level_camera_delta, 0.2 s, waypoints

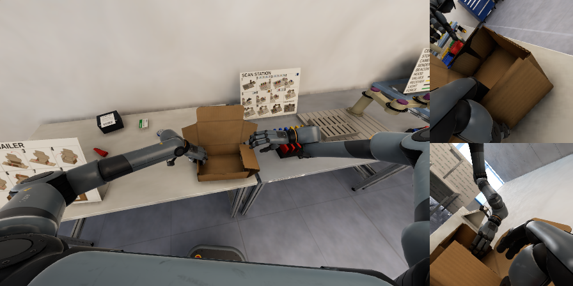R 200 528 419, -61 79 10, -79 -61 -4, 58, tips 17 9 123, 27 84 125, 6 85 124, -16 84 121. L -90 635 408, -7 98 17, -100 -7 -4, 4, tips 17 -42 122, 25 -63 123, 6 -61 120, -14 -62 119. Base. Head 4 50. Camera 665, 0 76 65, 100 0 0

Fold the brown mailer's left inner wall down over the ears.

R512488495497507489499t500500500i500500500m500500500r500500500 L499505499499500500496t506477488i501506499m500510497r499502499 B500500500
